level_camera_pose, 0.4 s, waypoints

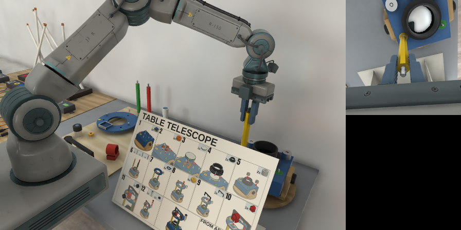R 231 370 713, 0 100 0, 69 0 -73, 18. Base. Camera 619, 0 45 89, 100 -1 0
R558593428500600500569500427018 B500500500

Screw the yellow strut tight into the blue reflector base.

R558593428499600500477500403009
